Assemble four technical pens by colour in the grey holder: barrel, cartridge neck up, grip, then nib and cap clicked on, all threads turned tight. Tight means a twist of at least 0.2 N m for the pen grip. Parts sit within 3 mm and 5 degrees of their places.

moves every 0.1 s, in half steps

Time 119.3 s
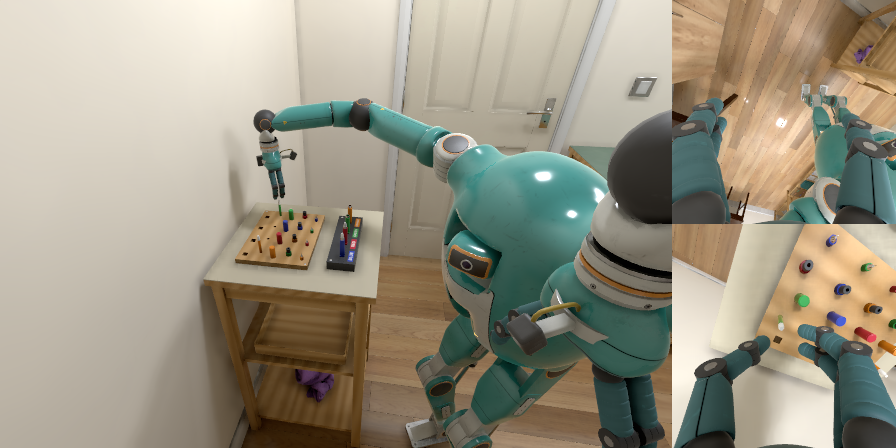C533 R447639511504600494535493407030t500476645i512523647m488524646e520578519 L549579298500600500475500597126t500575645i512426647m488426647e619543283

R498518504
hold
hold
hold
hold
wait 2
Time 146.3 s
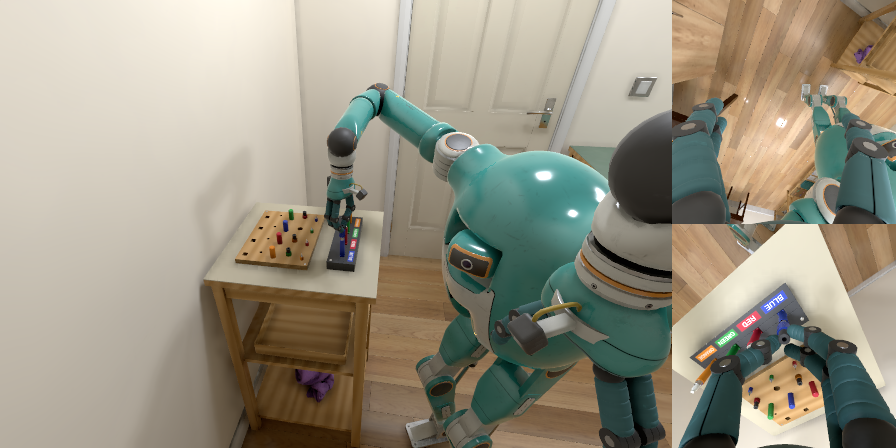C533 R502634453498600494434494425003t500489646i512511647m488507646e531568526 L549579298500600500475500597126t500575645i512426647m488426647e619543283

R500518500500502500500
R500510500500520500500
R502508500500542500500
R506508502500572500500
R508506502500598498500
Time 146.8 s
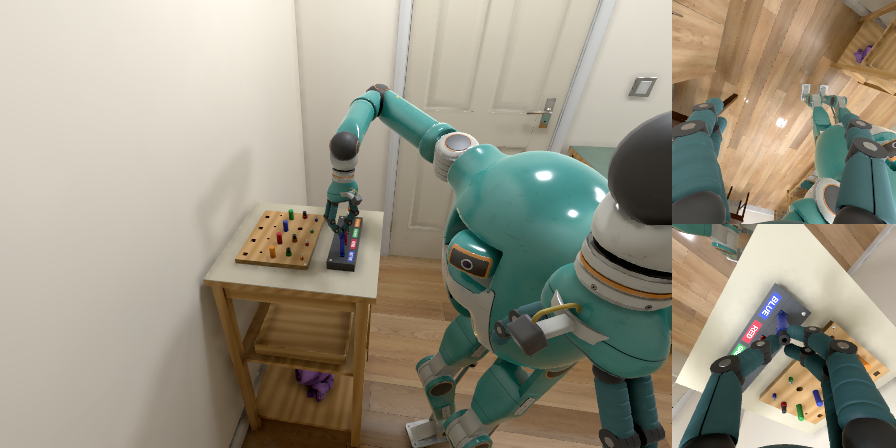C533 R502636454496600495410494456003t500489646i512511647m488507646e531569526 L549579298500600500475500597126t500575645i512426647m488426647e619542283

R508502500500612500500
R508502498500614500500e494494492
R508502496500614500500
R506502494500614500500
R504502494500614500500
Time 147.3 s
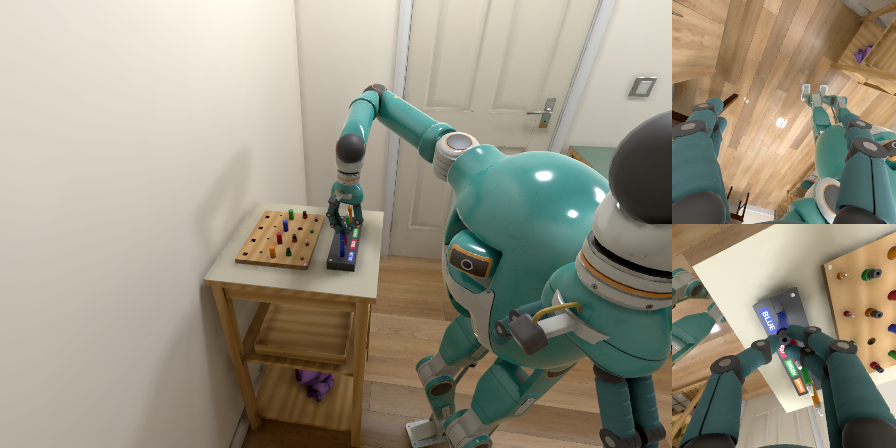C533 R504636453493600500417494556003t500489646i512511647m488507646e529568524 L549579298500600500475500597126t500575645i512426647m488426647e619543283

R504500494500612498500
R502500492500614498500
R500502492502614500500e477498481
R500502492502612500500e481496483
R498502492500612500500e485496485
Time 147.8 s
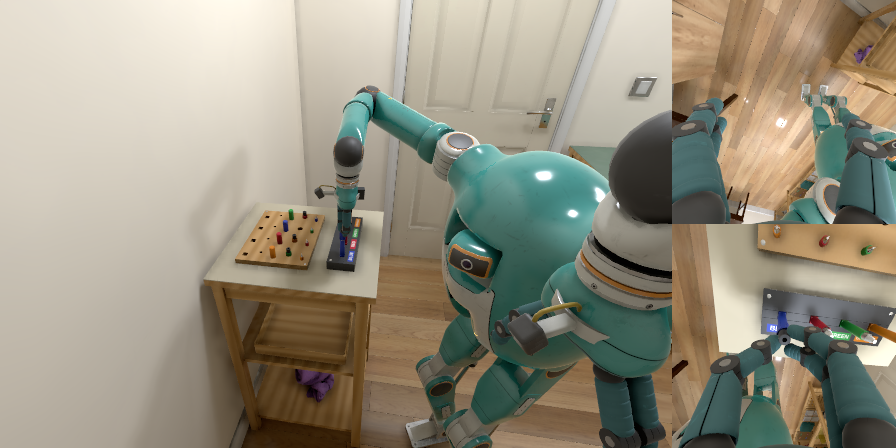C533 R505636451497600506506495600003t500489646i512511647m488507646e524569520 L549579298500600500475500597126t500575645i512426647m488426647e619543283

R496502492500612500500
R494502494500614500500
R492502496500614500500
R492502498500612500500
R492502498500614500500
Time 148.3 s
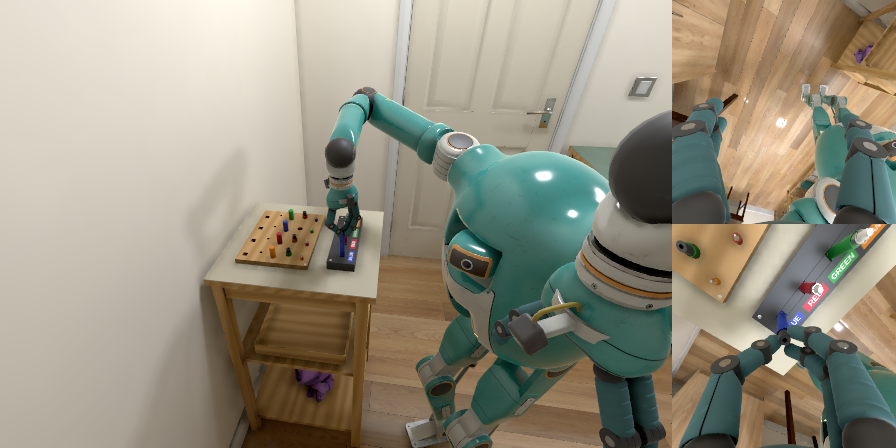C533 R503636450503600505589495545003t500489646i512511647m488507646e521569518 L549579298500600500475500597126t500575645i512426647m488426647e619543283

R492502500500614500500e504494502
R492502502500614500500e508492504
R492500504500614500500e512496511
R492502506500614500500e513496513
R494502506500614500500e515494513
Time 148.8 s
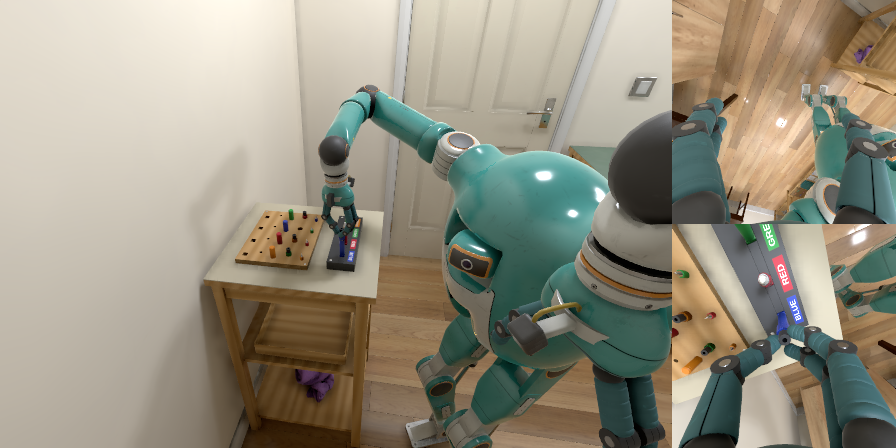C533 R501636450506600499583495445003t500489646i512511647m488507646e523568520 L549579298500600500475500597126t500575645i512426647m488426647e619543283

R496500506500612500500
R496502508500612502500
R498502510500612502500
R502500508500604500500
R502502506500568500500
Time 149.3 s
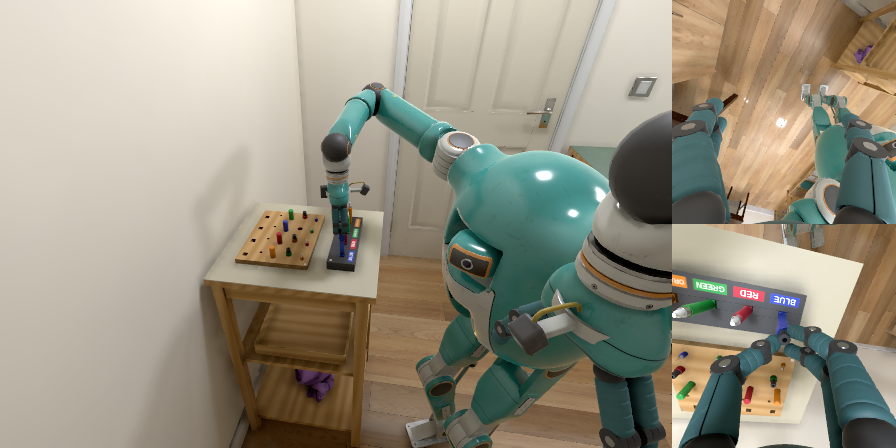C533 R501636452502600494501494400003t500489646i512511647m488507646e528567523 L549579298500600500475500597126t500575645i512426647m488426647e619542283

R500502502500526500500
hold
hold
R500500500500502500500i500497499
Rt500501500i500499500
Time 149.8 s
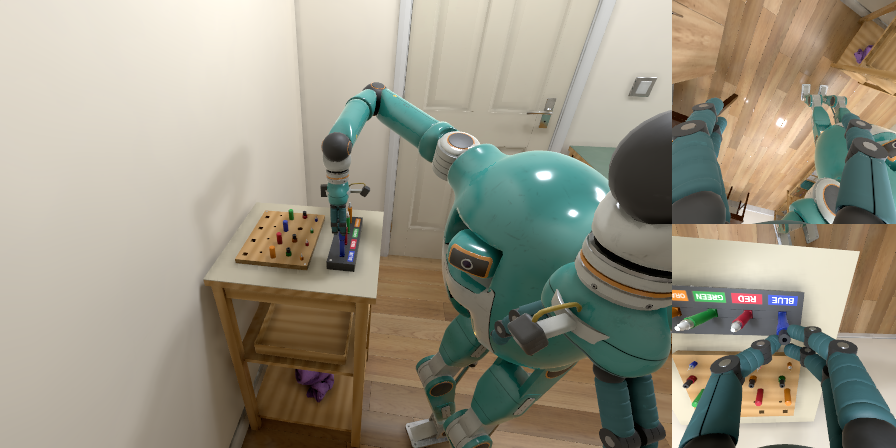C533 R501636452502600494494494400003t500489646i512512647m488507646e528567524 L549579298500600500475500597126t500575645i512426647m488426647e619542283

R500500500500494500500t500499500i500501500m500501500
R498500498500476500500t500498500i500502500m500503500
R500500496502436502500t500496500i500503500m500504500
R502500496504402504500t500495500i500504500m500505500e486498491
R504500496504386504500t500493500i500506500m500508501
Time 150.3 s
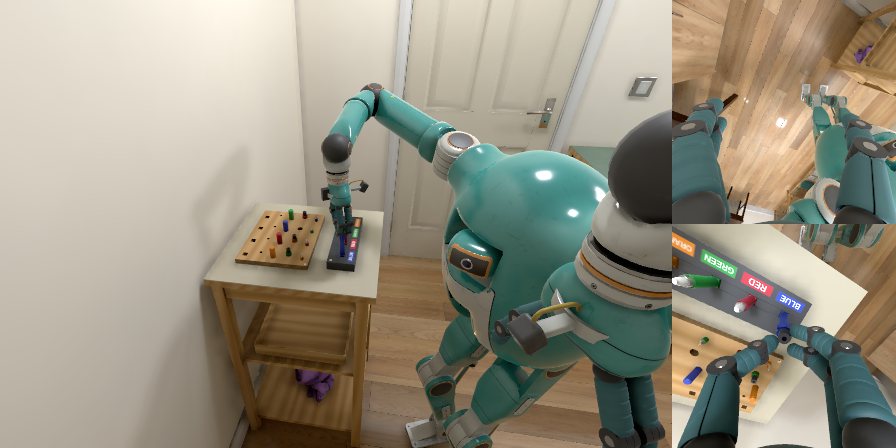C533 R501636452502600498546497411012t500484646i512515647m488511646e527567522 L549579298500600500475500597126t500575645i512426647m488426647e619542283

R504500498502382506500m500508501
R504504500500382504500i500502500
R502502500500382504500t500499500i500501499e500498502
R500504498500382504500i500500499
R500504498500382502500
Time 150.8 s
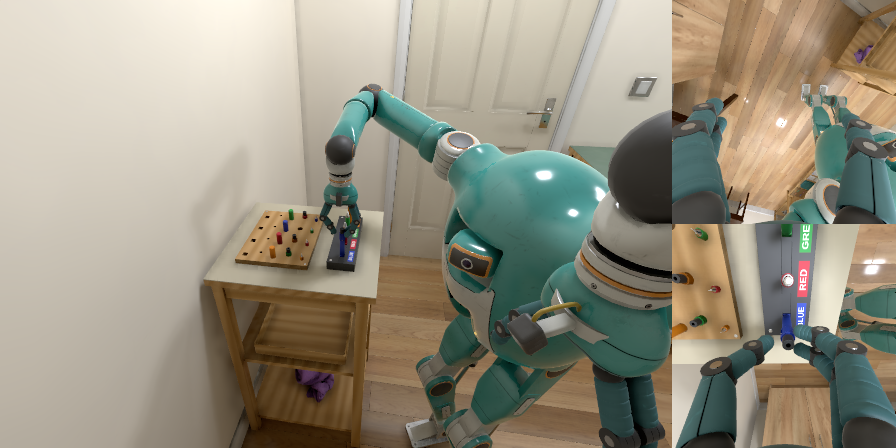C533 R502637451500600499600500499021t500480646i512519647m488518647e526568522 L549579298500600500475500597126t500575645i512426647m488426647e619542283

R502506496500380500500
R502506496500380500500
R504506498500382500500e498498500
R504506498500382500500
R504504498500382500500
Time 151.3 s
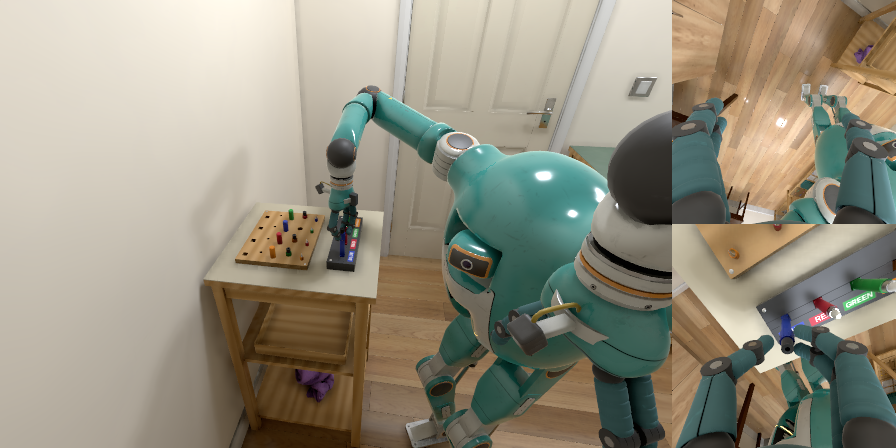C533 R502638451500600500546500589021t500480646i512519647m488518647e525569521 L549579298500600500475500597126t500575645i512426647m488426647e619543283

R504504500500382500500
R504506500500382500500
R504506500500382500500e500498500
R504504502500382500500
R502500504500380500500
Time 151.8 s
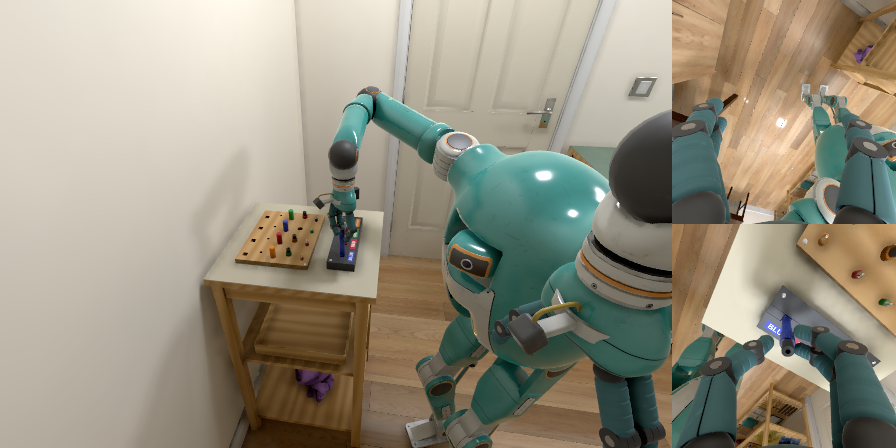C533 R503639451499600500442499582021t500480646i512519647m488518647e525569521 L549579298500600500475500597126t500575645i512426647m488426647e619542283

R502502504500382500500
R502500504500382500500
R502500504500382500500
R500500504500380500500e504498502
R498500504500382500500
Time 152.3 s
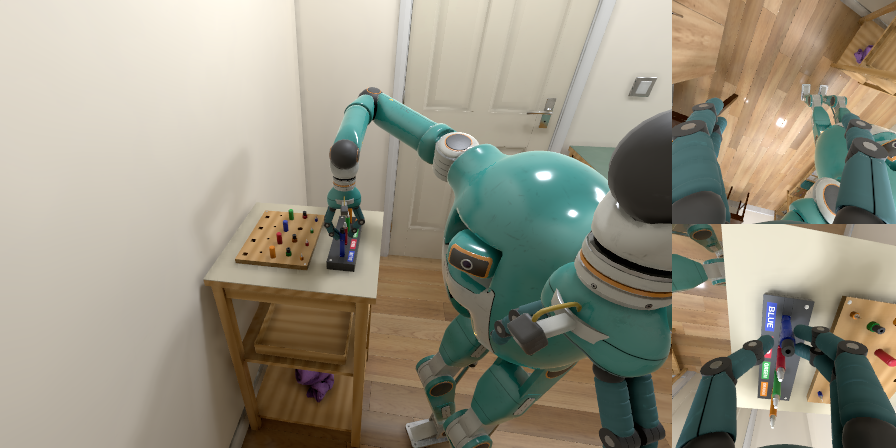C533 R504639452499600500401499486021t500480646i512519647m488518647e526570523 L549579298500600500475500597126t500575645i512426647m488426647e619542283

R498500504500382500500
R498500504500382500500
R496500502500390500500e502496502
R498500502500430500500
R500500500500474500500
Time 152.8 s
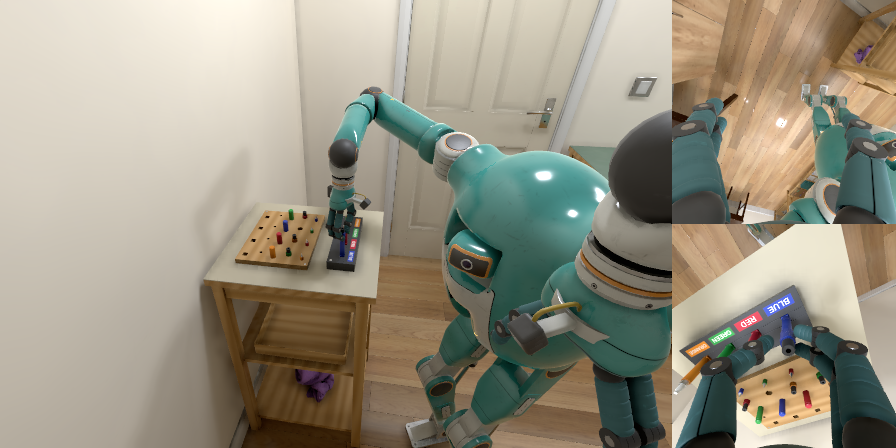C533 R503639453499600499445499416021t500480646i512519647m488518647e527570523 L549579298500600500475500597126t500575645i512426647m488426647e619543283

hold
hold
R500500500500504500500t500505500i500496500m500495500
R500500500500506500500t500506500i500495500
R500500500500510500500t500506500m500495500
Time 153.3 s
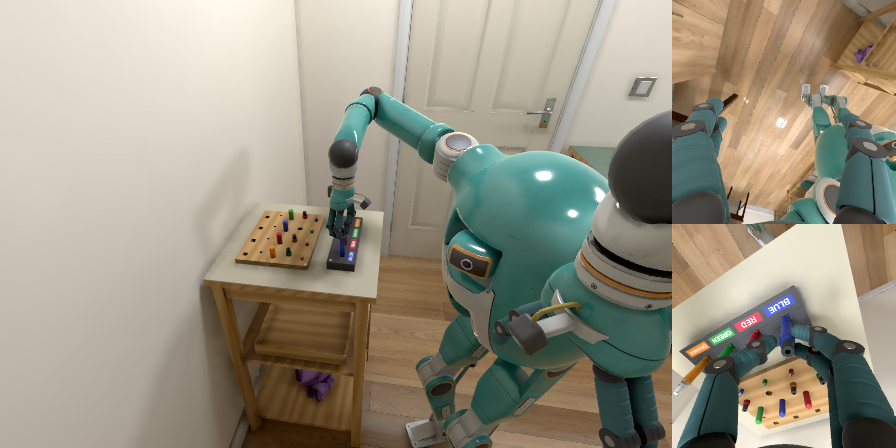C533 R503639453499600499443499418013t500485646i512515647m488515647e527570523 L549579298500600500475500597126t500575645i512426647m488426647e619543283

R500500500500516500500t500506500i500495500m500494500
R500500500500530500500t500506500i500495500m500494500
R502502498500548500500t500501500i500499500m500494500
R502502498500576500500t500503498i500498499m500498499
R502502498500600500500t500507497i500496498m500496498
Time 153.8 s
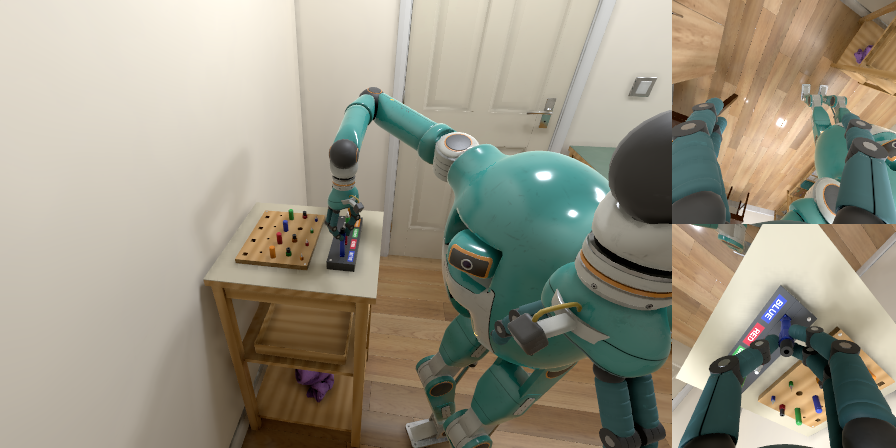C533 R503639452499600500412499452008t500487646i512513647m488511647e526570523 L549579298500600500475500597126t500575645i512426647m488426647e619543283

R502502498500610500500t500510495i500493497m500495496
R502500496500612500500m500494497e496498498
R500500496500612500500
R500500496500612500500t500508497
R498500496500612500500e496492496
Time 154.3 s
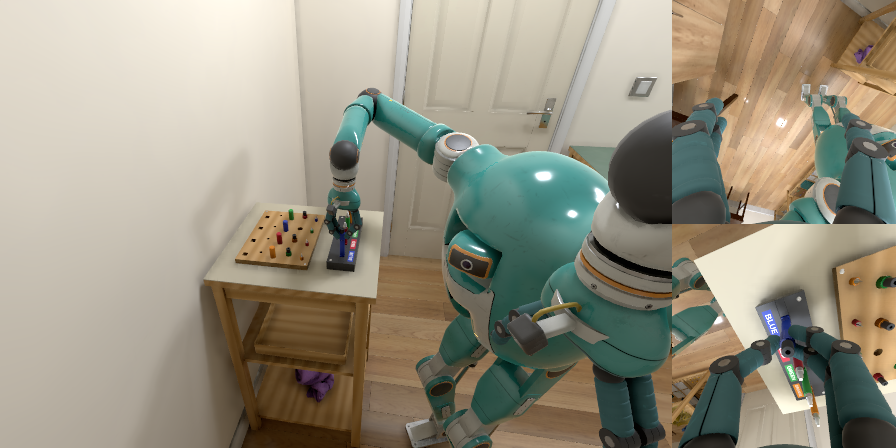C533 R504640451499600500414499551006t500489645i512513646m488511646e525571522 L549579298500600500475500597126t500575645i512426647m488426647e619543283

R498500496500612500500
R498500496500612500500
R498502498500614500500
R496500498500614500500
R496500500500612500500
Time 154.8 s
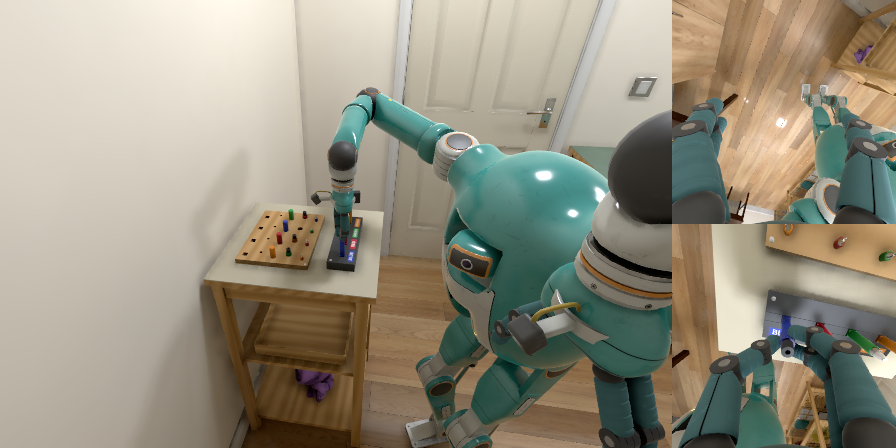C533 R503640451500600500500500600006t500489645i512513646m488511646e524570521 L549579298500600500475500597126t500575645i512426647m488426647e619542283

R496500500500612500500e500494500
R496500500500612500500
R496500500500612500500
R496500502500612500500
R498500504500612500500
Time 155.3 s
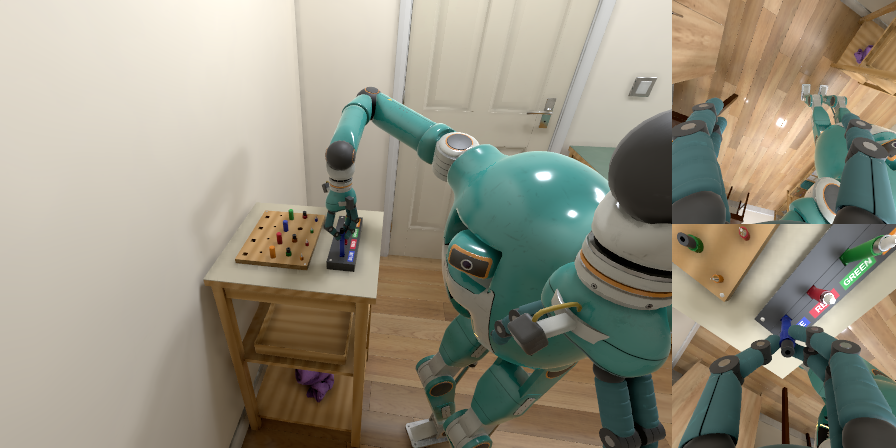C533 R502640451500600500586500551006t500489645i512513646m488511646e524570521 L549579298500600500475500597126t500575645i512426647m488426647e619543283

R498500504500612500500e506490504
R498500504500614500500
R498500504500612500500
R500500504500612500500
R502500504500612500500
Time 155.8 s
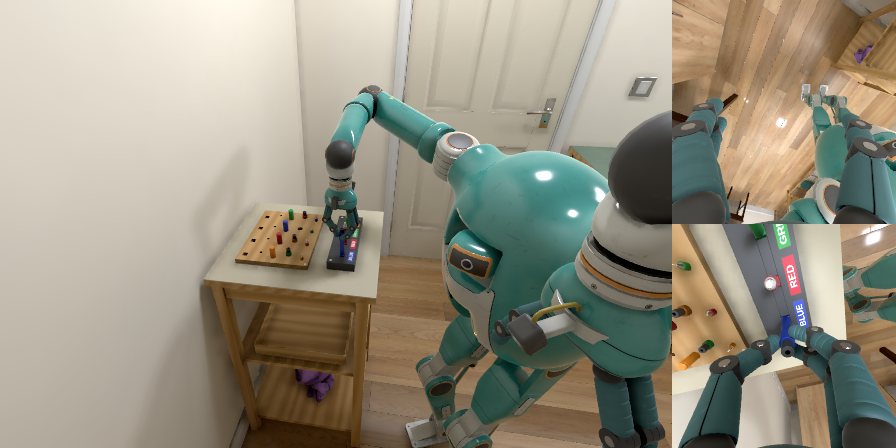C533 R502640452500600499587500451006t500489645i512513646m488511646e526569522 L549579298500600500475500597126t500575645i512426647m488426647e619542283

R502500504500612500500
R502500502500612500500
R502500502500614500500e500494500
R502500502500606500500
R502500502500566500500
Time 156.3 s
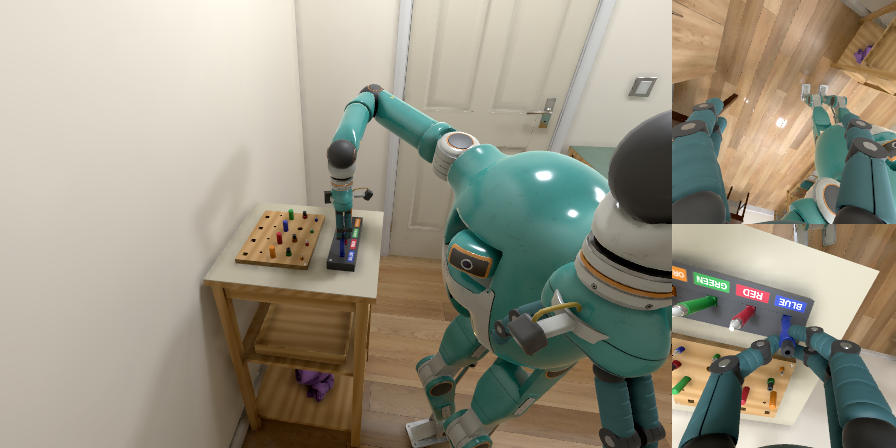C533 R502640453499600499509499400006t500489645i512513646m488511646e527568523 L549579298500600500475500597126t500575645i512426647m488426647e619542283

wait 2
R500500500500500500500
hold
Rt500506498i500494498m500496499
R500500500500494500500t500502499i500498499m500499499
R498500500500480500500t500499500i500501500m500501500
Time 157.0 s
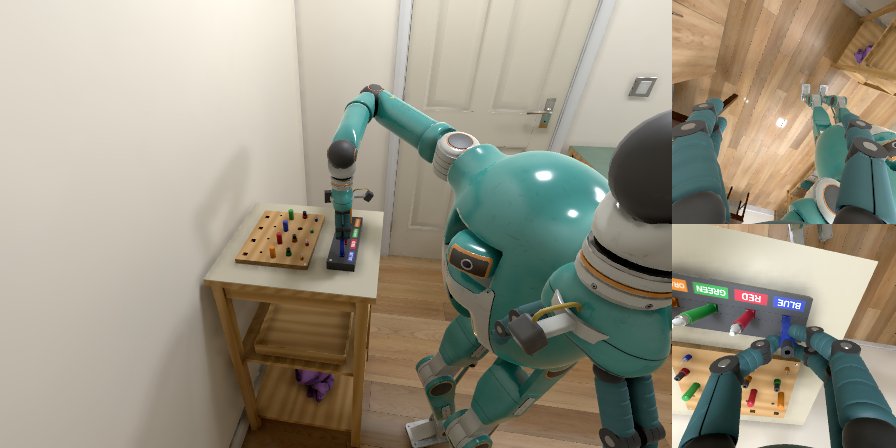C533 R502640453499600499508499400007t500488646i512513646m488511646e527568523 L549579298500600500475500597126t500575645i512426647m488426647e619542283

R496500498500442500500t500498500i500502500m500502500
R496500498500404500500t500497500i500503500m500503500
R498500496500386500500i500503500m500503500e494498496
R498500496500382500500
R498500496500380500500t500498500i500499500m500502500
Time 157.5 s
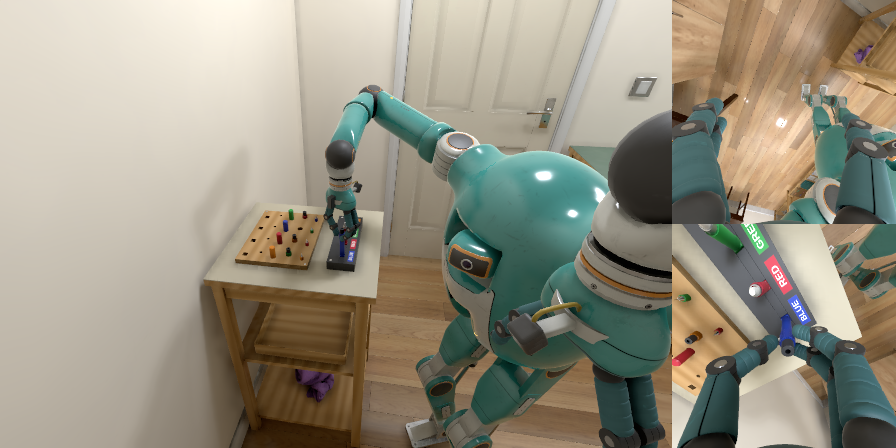C533 R502640452500600499583500445014t500485646i512517647m488515646e526568522 L549579298500600500475500597126t500575645i512426647m488426647e619543283

R500500496500382500500i500499500
R502500496500380500500
R502500496500382500500e496498498
R502500496500382500500
R502500496500382500500
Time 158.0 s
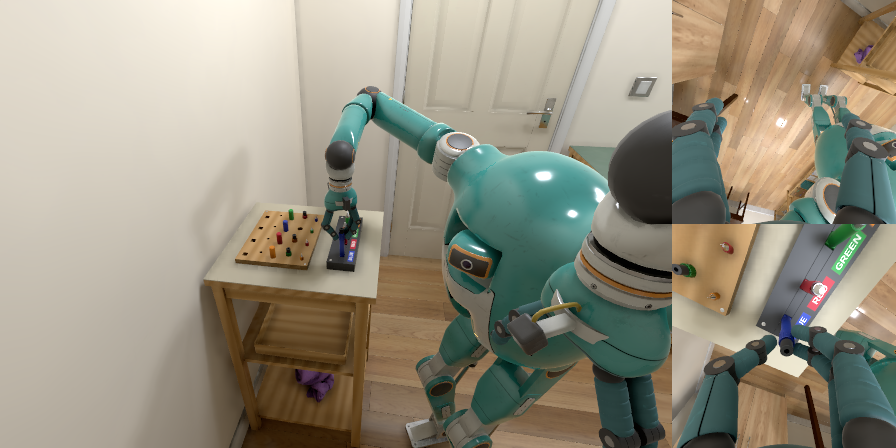C533 R502640451500600500587500549015t500483646i512516647m488516646e525569521 L549579298500600500475500597126t500575645i512426647m488426647e619543283

R504500498500380500500
R504500498500380500500
R506500500500382500500e500496498
R504500500500384500500
R504498500498380500500
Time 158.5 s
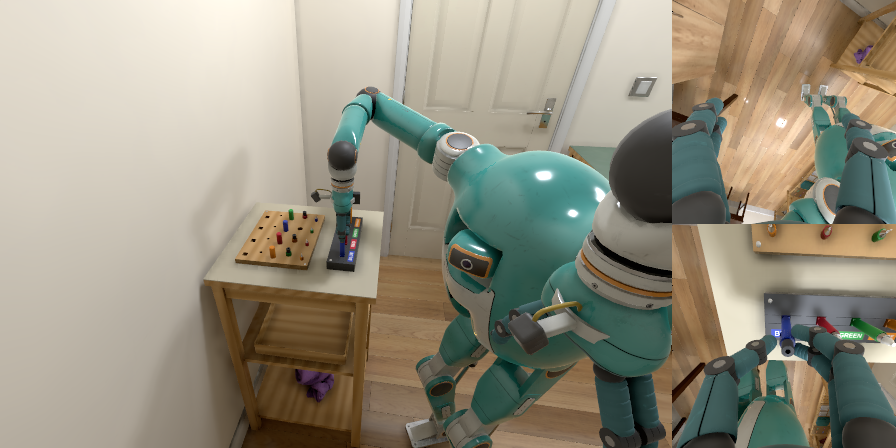C533 R503640451500600501496499600015t500483646i512516647m488516646e524570521 L549579298500600500475500597126t500575645i512426647m488426647e619542283

R504502502500382500500
R502500504500382500500
R502500504500382500500e506498506
R502500504500382500500
R502500504500382500500
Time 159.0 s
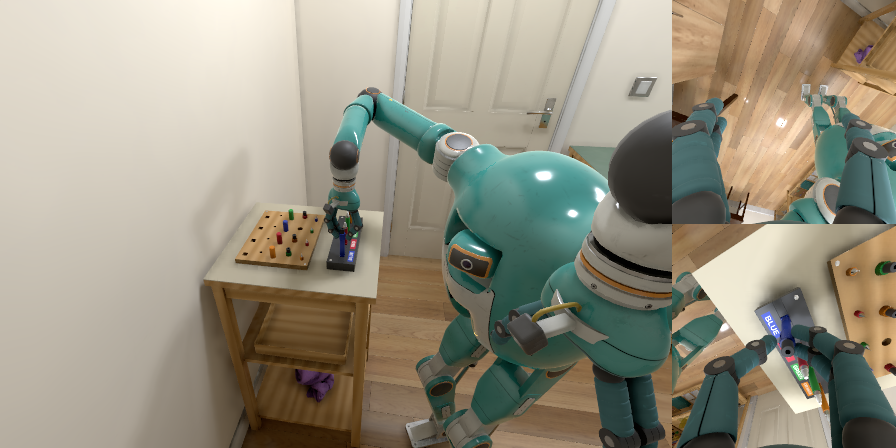C533 R504640452499600500410499543015t500483646i512516647m488516646e525570522 L549579298500600500475500597126t500575645i512426647m488426647e619543283

R500500504500380500500
R498498504500380500500e506498506
R498498504500382500500
R498498504500382500500
R498500504500382500500e504496502
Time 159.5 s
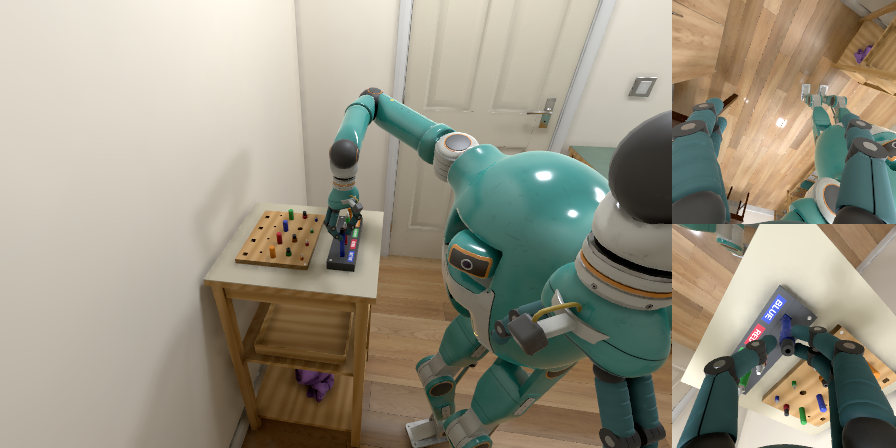C533 R503639453499600500421499439015t500483646i512516647m488516646e526571523 L549579298500600500475500597126t500575645i512426647m488426647e619543283

R496500502500390500500
R496498500500430500500
R500500500500474500500
hold
hold
R500500500500502500500t500505500i500496500m500496500
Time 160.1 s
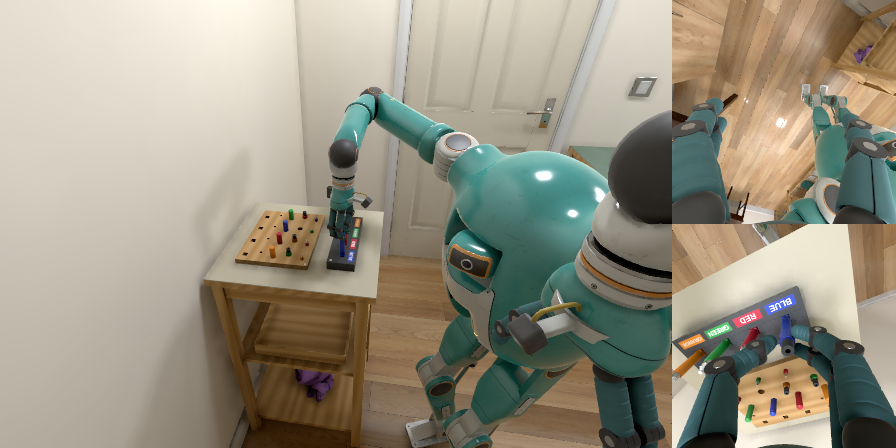C533 R503639453499600499452499412015t500483646i512516647m488516646e527570523 L549579298500600500475500597126t500575645i512426647m488426647e619543283

R500500500500506500500t500506500i500495500m500495500
R500500500500512500500i500495500
R500500498500518500500t500501500i500499500m500495500
R502502498500530500500t500503498i500498499m500499499
R502502500500548498500t500507497i500495498m500497498
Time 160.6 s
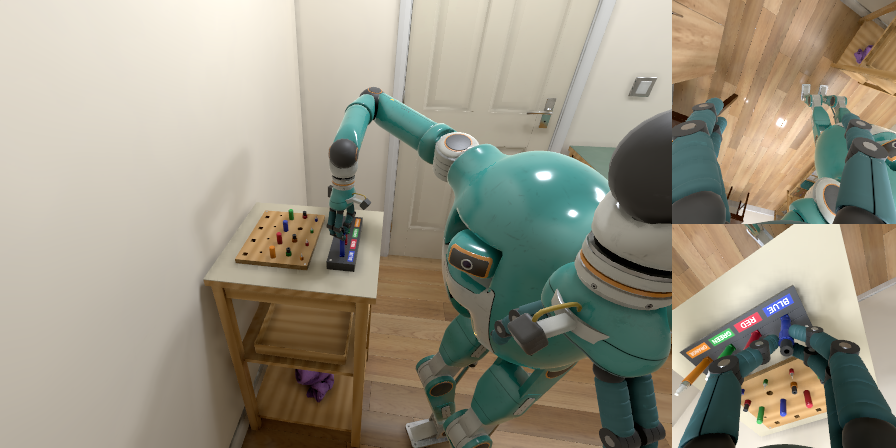C533 R503639453499600499440499420009t500487646i512513647m488512647e527570523 L549579298500600500475500597126t500575645i512426647m488426647e619542283

R502500500500576498500t500510495i500493497m500495497
R502500498500600500500m500493497
R502500496500610500500t500506498i500495498m500495498e496496496
R502500496500612500500
R500500496500614500500
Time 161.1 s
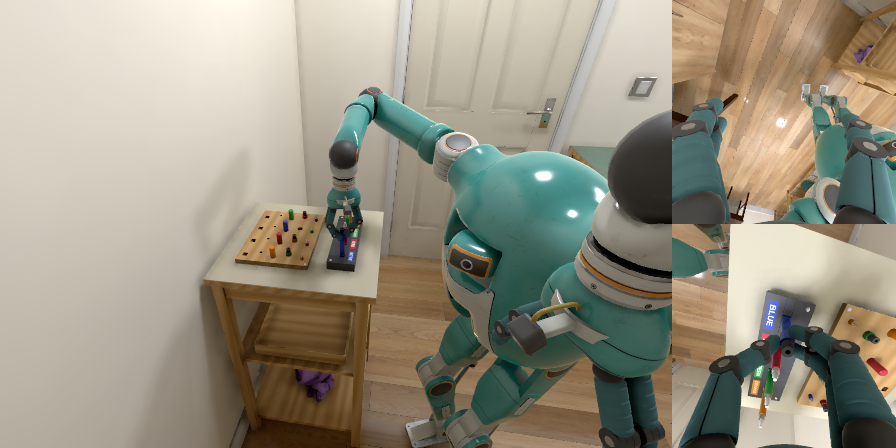C533 R504640452499600500400499495006t500489645i512512646m488512646e526570523 L549579298500600500475500597126t500575645i512426647m488426647e619543283

R500500496500614500500
R500500496500614500500e494494492
R498500496500614500500t500507497i500494498m500495498
R498500498500614500500t500508497m500494498
R498502498500614500500t500506498i500495499m500496499
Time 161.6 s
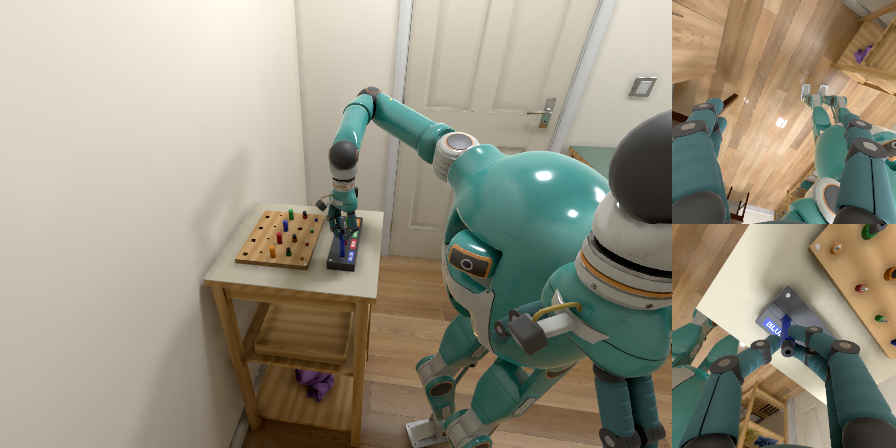C533 R503640451499600500446500584006t500489645i512512646m488512646e525570522 L549579298500600500475500597126t500575645i512426647m488426647e619543283

R496500498500614500500i500495498m500495498
R496500498500614500500t500507497i500494498m500494498
R496500500500614500500t500505498i500495498m500495499e498494496
R496500500500614500500t500506497m500495498
R496500502500614500500t500505498
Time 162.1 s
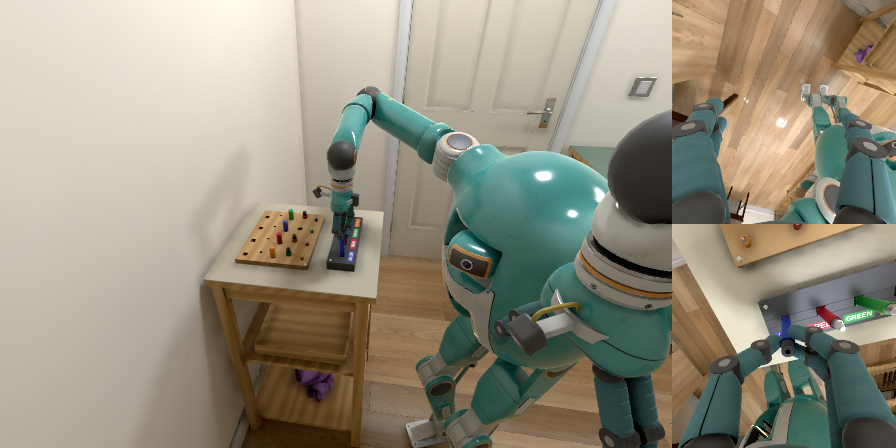C533 R502640451500600500547500588006t500489645i512512647m488512646e524569521 L549579298500600500475500597126t500575645i512426647m488426647e619543283

R496500502500614500500t500506497
R496500502500614500500t500506498m500496499
R498500502500614500500e504494504
R500500504500614500500t500507497i500494498m500495498
R500500504500612500500t500508497m500494498
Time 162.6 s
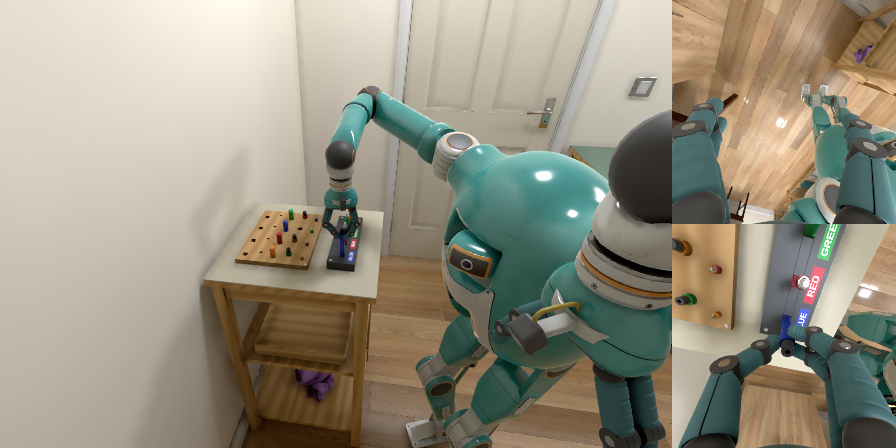C533 R502640451500600499600500503006t500489645i512512647m488512646e525569522 L549579298500600500475500597126t500575645i512426647m488426647e619543283

R500502504500614500500t500507497
R500500504500616500500t500505498i500495498m500496498
R500500504500614500500t500506497m500495498e504492504
R502500504500612500500t500507497i500494498m500494498
R504500502500614500500t500505498i500496499m500496499
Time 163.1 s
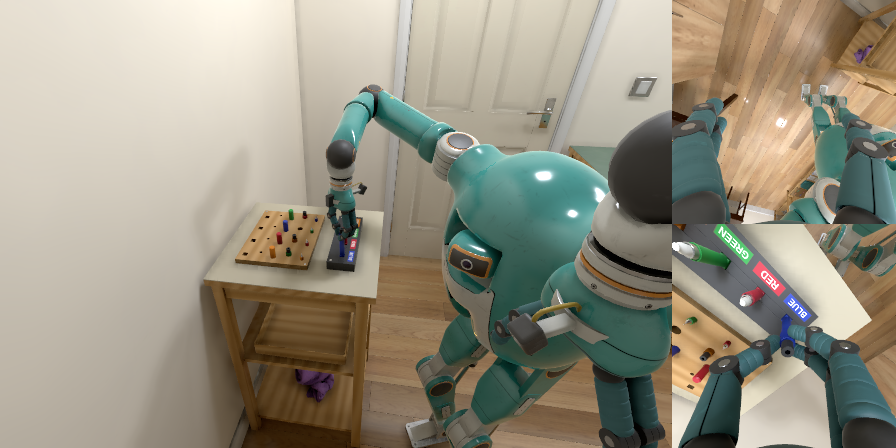C533 R502640452499600499553500415006t500489645i512512646m488512646e526568522 L549579298500600500475500597126t500575645i512426647m488426647e619543283

R504500502500606500500t500506497i500495498m500495498
R502500502500568500500t500506498
Rt500505498m500495498
R500500500500504500500
hold
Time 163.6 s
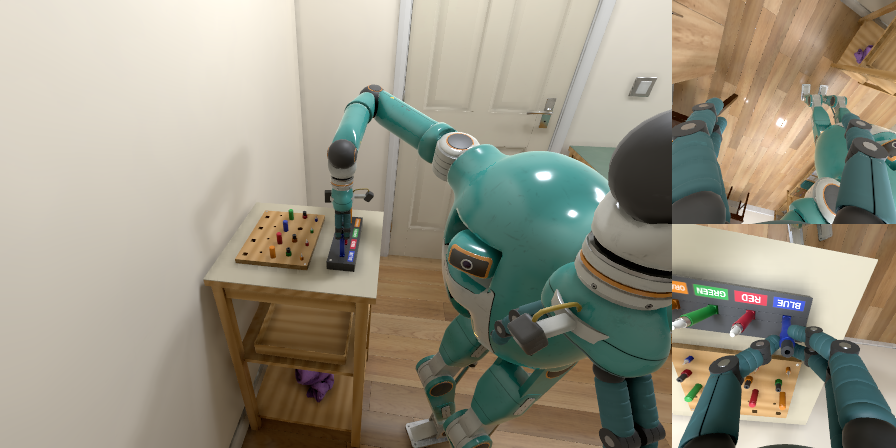C533 R502640453499600499504499400006t500488645i512512646m488512646e527568523 L549579298500600500475500597126t500575645i512426647m488426647e619543283

hold
R500500500500496500500t500504498i500497499m500497499
R498500500500494500500t500501500i500499500m500499500
R498500500500492500500t500499500i500501500m500501500
R500500500500482500500t500498500i500502500m500502500
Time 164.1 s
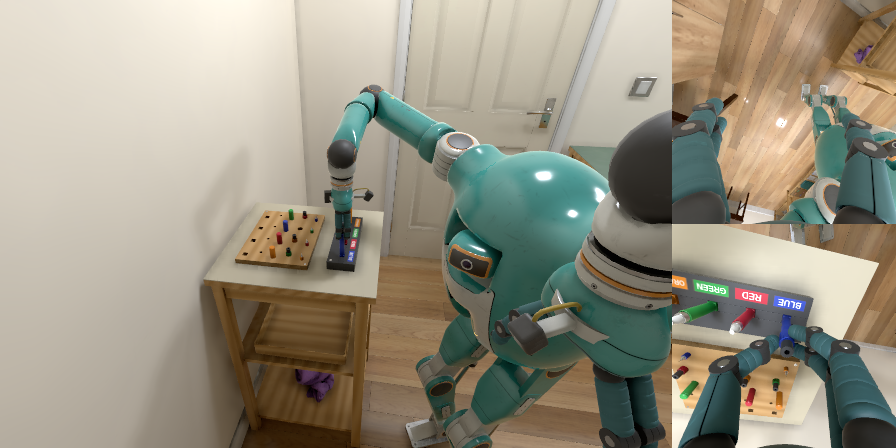C533 R502640453499600499510499400009t500487646i512513647m488513646e527568523 L549579298500600500475500597126t500575645i512426647m488426647e619543283

R498500498500448500500t500497500i500504500m500503500
R498500498500412500500t500496500i500504500m500504500e496496498
R498500498500396500500m500504500
R498498496500392500500t500497500m500502500
R498500496500392500500m500501500
